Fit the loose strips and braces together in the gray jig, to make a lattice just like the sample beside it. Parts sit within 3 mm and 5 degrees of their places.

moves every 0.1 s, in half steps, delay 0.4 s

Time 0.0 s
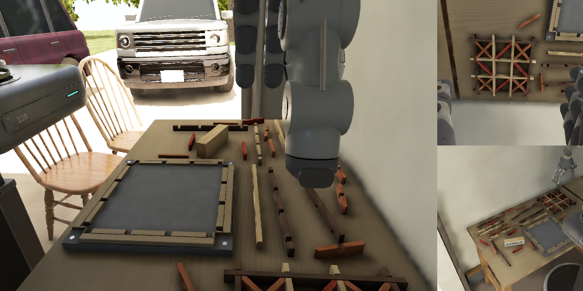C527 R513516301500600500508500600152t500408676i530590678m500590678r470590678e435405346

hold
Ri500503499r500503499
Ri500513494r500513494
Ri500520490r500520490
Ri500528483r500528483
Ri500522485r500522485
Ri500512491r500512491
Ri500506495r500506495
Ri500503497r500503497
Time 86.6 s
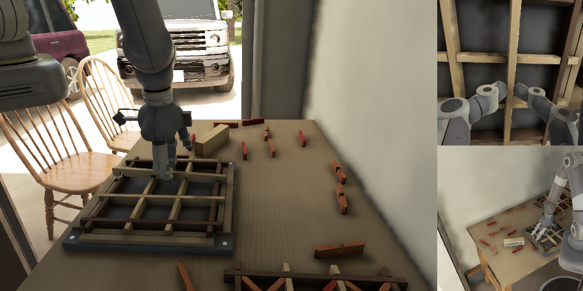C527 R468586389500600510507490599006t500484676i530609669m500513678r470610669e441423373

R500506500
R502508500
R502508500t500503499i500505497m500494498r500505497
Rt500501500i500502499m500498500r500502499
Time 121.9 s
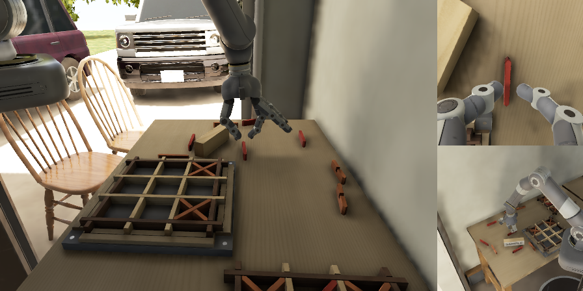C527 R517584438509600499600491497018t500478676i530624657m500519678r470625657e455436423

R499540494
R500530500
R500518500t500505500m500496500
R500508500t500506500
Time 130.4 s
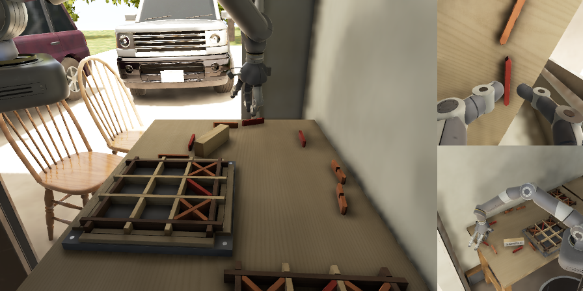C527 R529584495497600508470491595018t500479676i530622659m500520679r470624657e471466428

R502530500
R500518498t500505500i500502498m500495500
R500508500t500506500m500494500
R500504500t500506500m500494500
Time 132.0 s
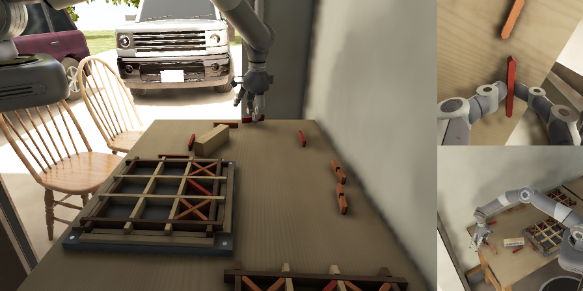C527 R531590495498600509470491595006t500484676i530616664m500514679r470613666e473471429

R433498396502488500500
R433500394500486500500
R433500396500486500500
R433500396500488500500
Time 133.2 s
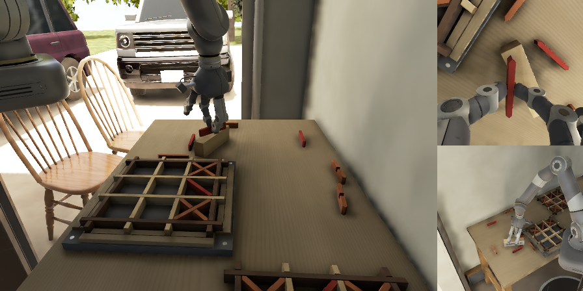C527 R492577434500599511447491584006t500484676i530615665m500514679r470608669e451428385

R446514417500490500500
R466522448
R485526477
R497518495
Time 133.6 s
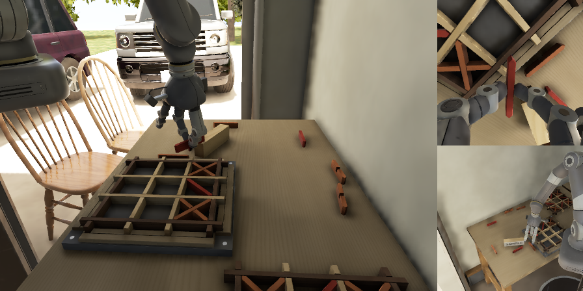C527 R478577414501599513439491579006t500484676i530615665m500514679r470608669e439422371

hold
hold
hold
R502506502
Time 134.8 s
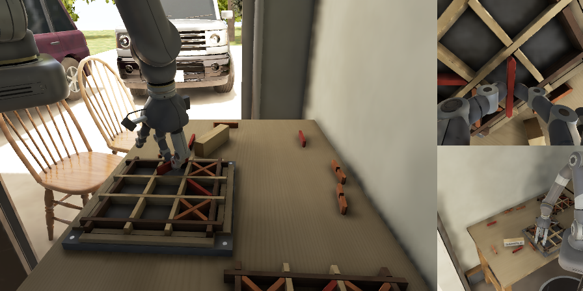C527 R468585398500599513434490575006t500484676i530615665m500514679r470608669e439425364

R502504502493502508500
R501508504
R501514504
R502516500
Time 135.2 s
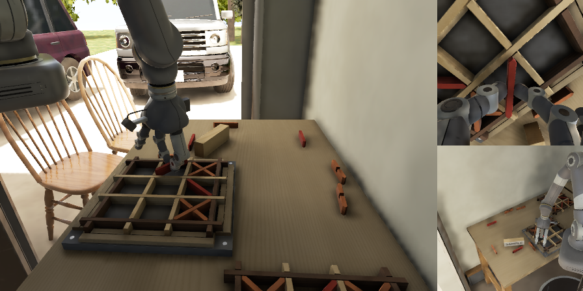C527 R468586398497599510434490575006t500484676i530615665m500514679r470608669e441426366

R502514500t500502499m500495498
R500508500t500501500m500498500
R500504500t500499500m500501500
Rt500498500m500502500
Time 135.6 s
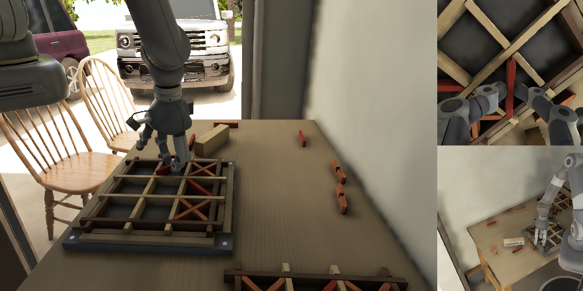C527 R468588399494600507435490576006t500484676i530615665m500514679r470608669e444428368

Rt500496500m500503500
Rt500496500m500504500
Ri500502498r500504498
Ri500505495m500502499r500510493
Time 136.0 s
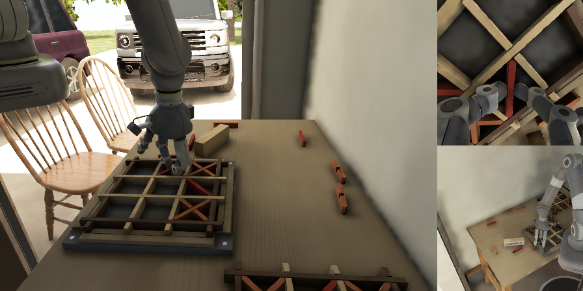C527 R468590399494600507435490576008t500484676i530615665m500514679r470608669e446429368

R500492500t500498499i500507494m500502499r500512492
R500474500i500507494r500510492
R511454506500496500500t500499500i500505496m500501500r500507494
R537440521500490500500
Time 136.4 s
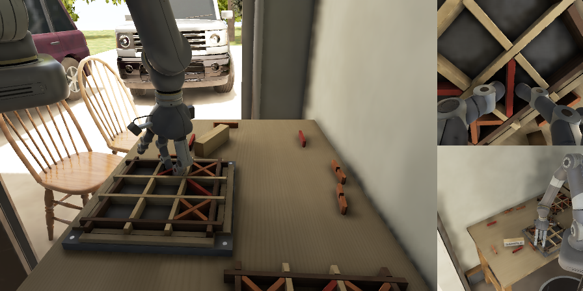C527 R468590399494600507435490576015t500480676i530615665m500518679r470609668e446429368

R565446537498486500500r500503498
R588474551498482498500i500501499
R604496558498478498500
R607502559498476498500
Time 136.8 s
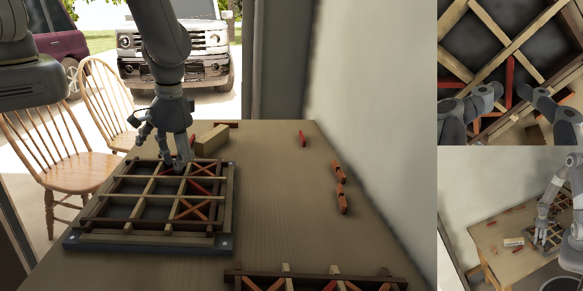C527 R469584399494600507434490575018t500478676i530623659m500520678r470621660e442426367

R606500557499478496500
R604498558499478496500
R604500558499478496500
R604502558499478496500
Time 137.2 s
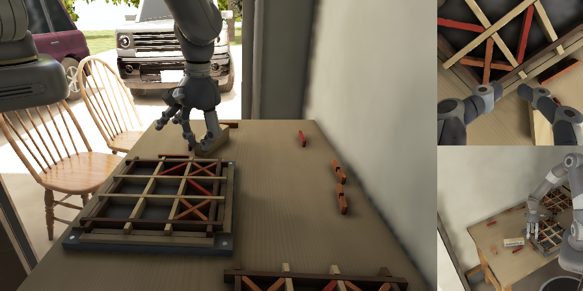C527 R488577409494600505424492565019t500478676i530624657m500520678r470625657e446429370

R604500558499478494500
R604498558499476494500e548560543
R606500557499476494500e547566547
R606502557499478494500e543570558
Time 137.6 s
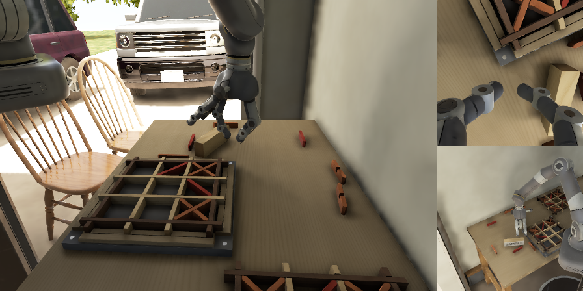C527 R511577422494600503414494551019t500478676i530625657m500520678r470624657e459440376

R602500556499480494500e538570564
R592500550499480494500
R583500546499482494500
R571510538499484496500
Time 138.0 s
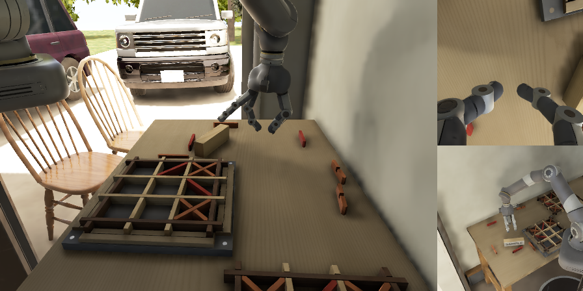C527 R535577435496600501406496534019t500478676i530625657m500520678r470624657e470454386

R562520532499488496500
R552526526501490496500
R532528516501494496500
R513528505
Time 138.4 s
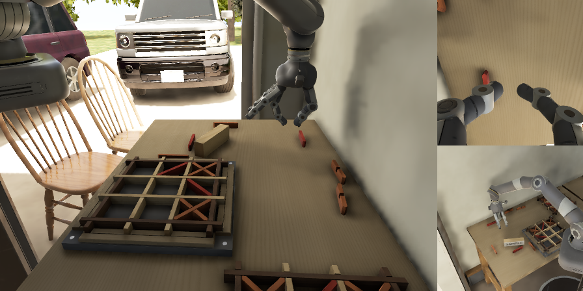C527 R556577447498600500402498519019t500478676i530625657m500520678r470624657e478471401

R504516501
R502504500500500498500
hold
hold
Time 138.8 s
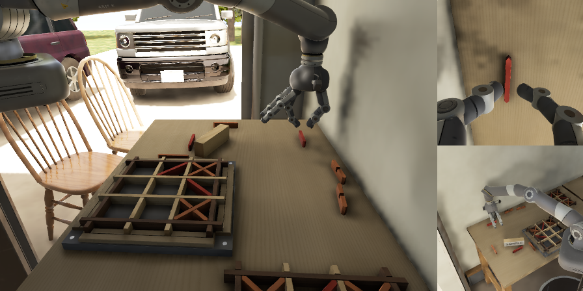C527 R566583452499600500401499511019t500478676i530625657m500520678r470624657e480487414

R501512506t500501500m500499500
R503526514t500504498i500496504m500495498r500498502
R501538514t500501500i500500501m500499500r500500499
R501538506
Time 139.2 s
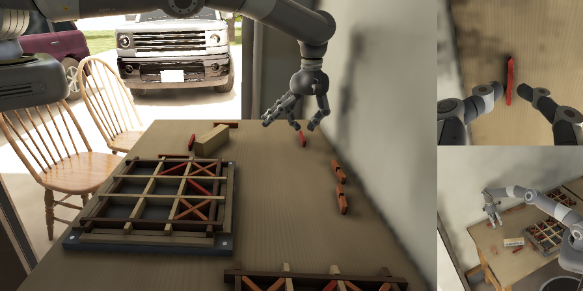C527 R567585453500600500401500511019t500478676i530625657m500520678r470624657e480489414

R500528500m500501501
R500518500t500503500i500501499m500497500
R500510502t500505500m500495500
Rt500505500m500495500
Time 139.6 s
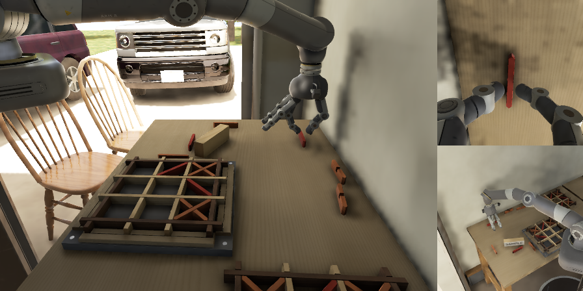C527 R567590455500600500401500511014t500480675i530623658m500517677r470624658e480494417

Rt500505500m500495500
Rt500502500m500499500
Rt500502499i500501499m500495498r500504496
Rt500503498i500497502m500494497r500501499
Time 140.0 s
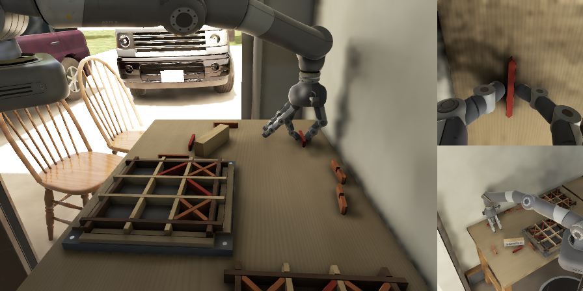C527 R567595455500600500401500511011t500481676i530623659m500516678r470619662e479498419

R500496500t500504498i500496504m500493497r500499501
R500480500i500496503m500494498r500499501
R498460498i500498501r500499501
R487434488500502500500i500498502
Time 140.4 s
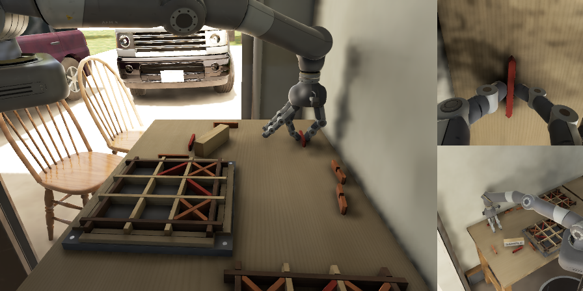C527 R567595455500600500401500511008t500484676i530623659m500515679r470619662e479498419

R475416477502506500500i500495504e501398436
R461436461502508500500e492398424
R448472450502510502500i500498501r500499501e488416425
R442492447500512502500e483428428
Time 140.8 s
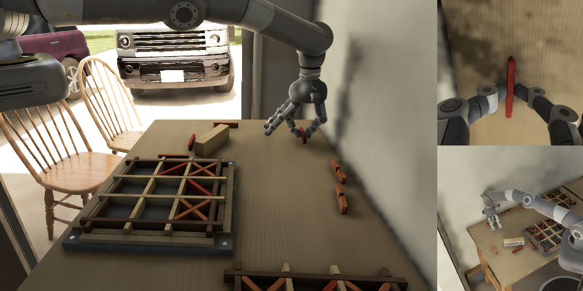C527 R567590455500600500401500511006t500484676i530616664m500514678r470617664e480494417

R432494439502514502500
R421496427502516502500i500497502
R413498418502518502500
R411500417502518502500i500495503
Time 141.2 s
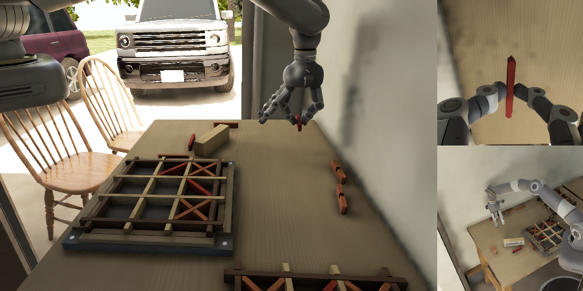C527 R559578447501600501401501517006t500484676i530612667m500513678r470616664e478472402

R411502417502518502500
R409502417502518502500e449448435
R409500417503518503500
R411500417502518502500
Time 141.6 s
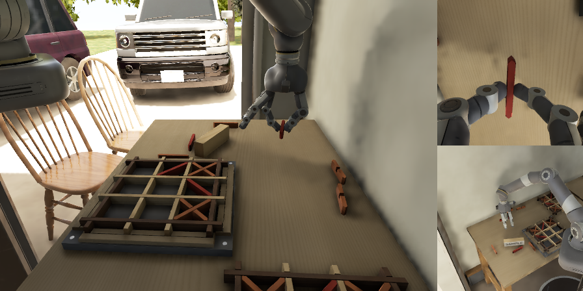C527 R542577432502600502404501529006t500484676i530611668m500513678r470615665e471455385

R411500417502518502500
R411500417502518502500
R411500417502518502500
R411500417500518502500
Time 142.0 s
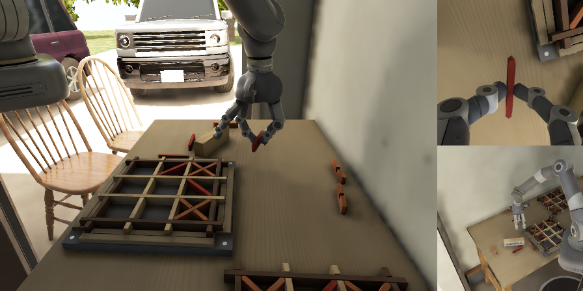C527 R522577413502600504410500543006t500484676i530607670m500513678r470615665e459442370

R411500419500520500500
R411500419502518500500
R411500417502518500500
R411500417502518500500
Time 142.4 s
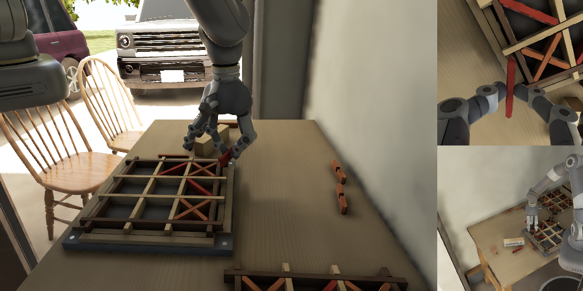C527 R502577394504600505417500555006t500484676i530607670m500513678r470615665e445432361

R416506424502518502500
R426514432500516502500
R449522452500510500500
R477526476500504500500
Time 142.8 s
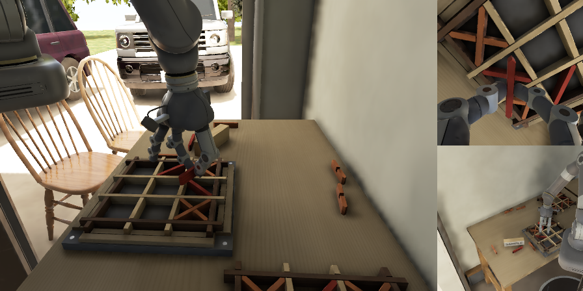C527 R482577376505600506426500567006t500484676i530607670m500513678r470615665e430424355

R492520493
hold
hold
hold
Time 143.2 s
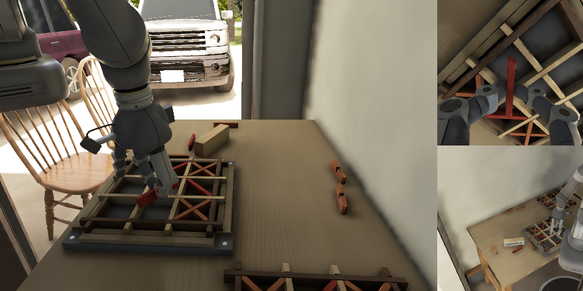C527 R466580361507600507434499575006t500484676i530607670m500513678r470615665e420422349

R500502500501500504500
R502504500501500506500e501510485
R502506500499500506500e503510487
R502506500e507508492
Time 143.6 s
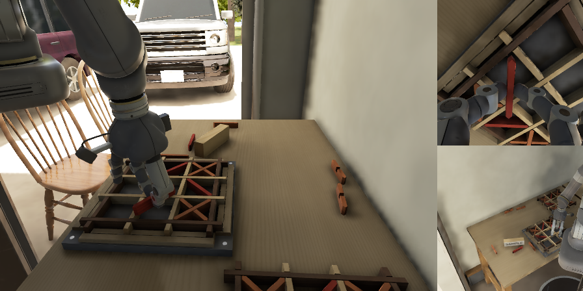C527 R465583360506600507434499575006t500484676i530607670m500513678r470615665e422423349

R500508500500500502500e509506496
R498510500
R498508498
R495502495
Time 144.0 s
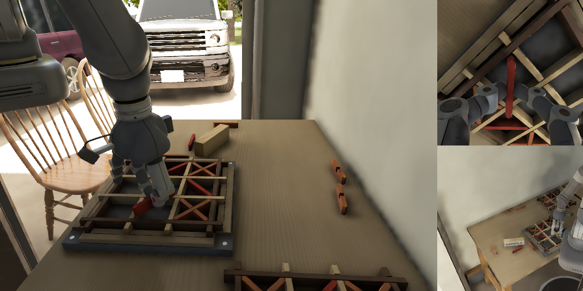C527 R465583360503600507434497575006t500484676i530607670m500513678r470615665e422425346

R495502497497500505500
R500504500491500508500
R504506501491500508500
R502504502493500508500
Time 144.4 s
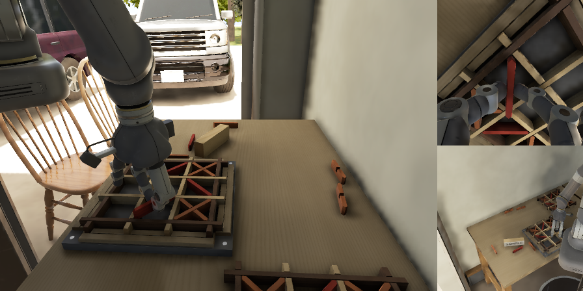C527 R465585360502600507434496575006t500484676i530607670m500513678r470615665e424426346

R502508502
R502512502498500502500
R500516502
R500514502t500503499m500495498
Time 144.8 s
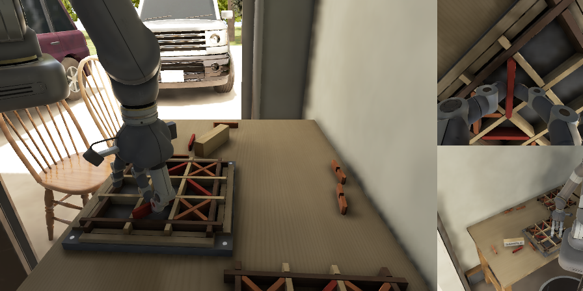C527 R465586360497600503434496575006t500484676i530607670m500513678r470615665e428426349

R500508500t500501500m500498500
R500504500t500499500m500501500
R500502500t500498500m500502500
Rt500496500m500503500
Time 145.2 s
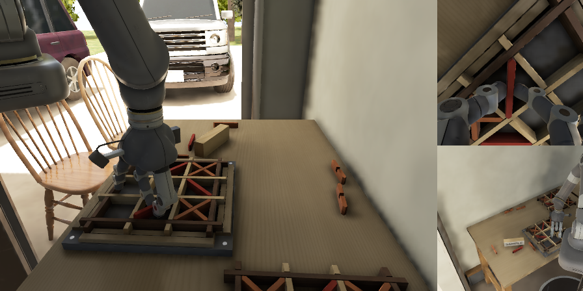C527 R465589360495600501434496575006t500484676i530607670m500513678r470615665e432428350

Rm500503500
Ri500504498m500503500r500502498
R500496500t500497500i500510493m500504500r500506495
R500480500t500489500i500513491m500511500r500507494
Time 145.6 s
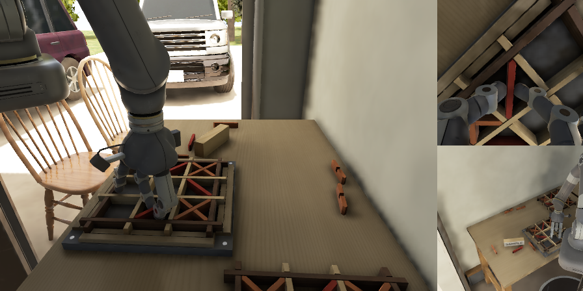C527 R465590360495600501434496575009t500483676i530607670m500515678r470615665e433429350

R504462501500502500500t500481500i500511491m500519500r500507494
R530444506500508500500t500475500i500508494m500524500
R561438510500518500500t500472500i500503497m500527500r500503497
R593460513500526500500t500471500i500505496m500527500
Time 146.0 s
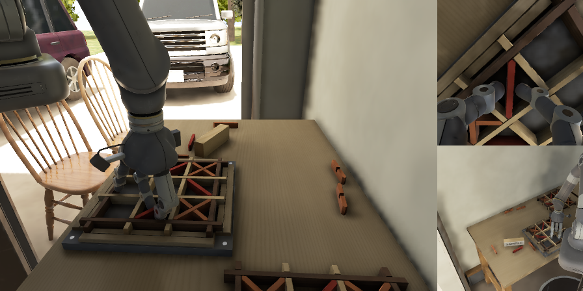C527 R465590360495600501434496575015t500480676i530610668m500518678r470616665e433429350

R614488517502532498500t500478499m500521499
R623502519502532498500t500486499
R622500517500532498500
R618500518500534498500t500497500m500502500
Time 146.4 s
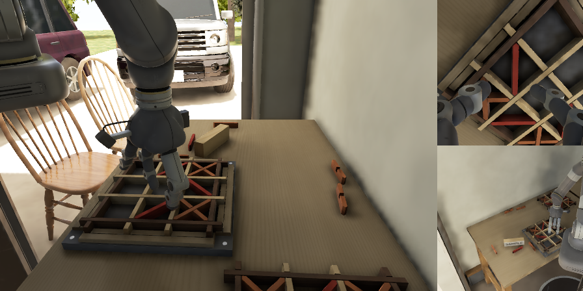C527 R472579361495600501440496580063t500457676i530621661m500543679r470623658e427424352

R618500518500534498500
R620500517497532497500
R620500517497532497500
R618500518500534498500e558558524
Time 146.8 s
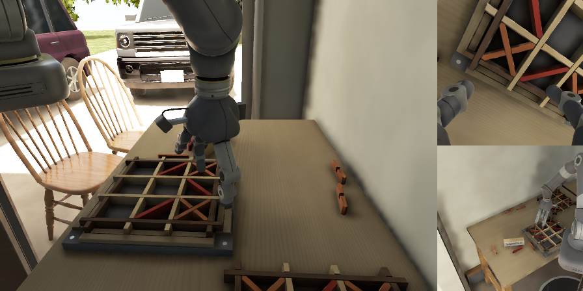C527 R498577365496600503461496592104t500436676i530625657m500563678r470624657e439431354

R618500518500534498500e559564526
R620500516497532497500e558568535
R618502516497532497500
R604516517497528497500
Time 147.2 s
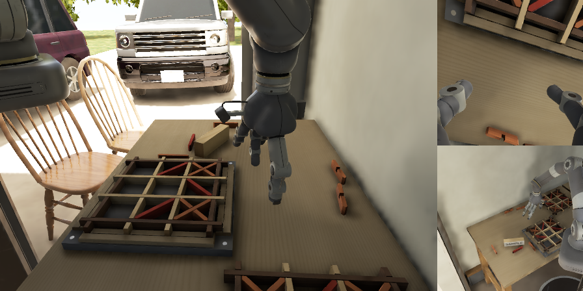C527 R525577369498600503487497599106t500434676i530625657m500564678r470624657e453442359

R586528512497524497500
R552534505499514496500
R520532500
R503518497500500498500
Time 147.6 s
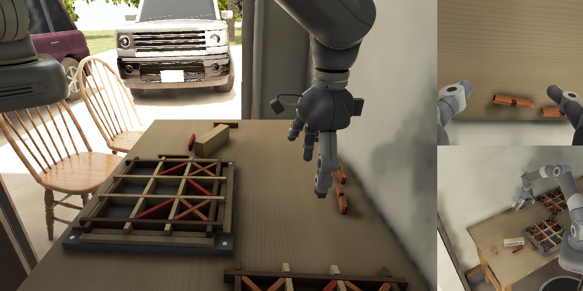C527 R552577373499600503513498599106t500434676i530625657m500564678r470624657e467458366

hold
hold
hold
hold
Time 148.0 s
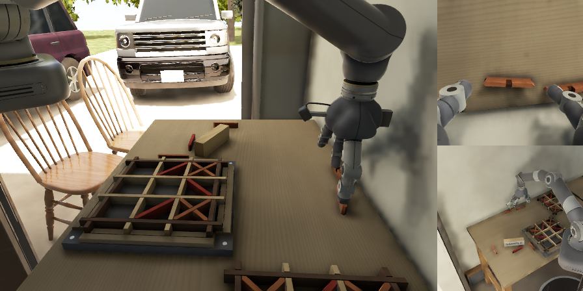C527 R564584375500600502525498597106t500434676i530625657m500564678r470624657e474473372

hold
R508512498t500501500m500499500
R516526497
R514538497
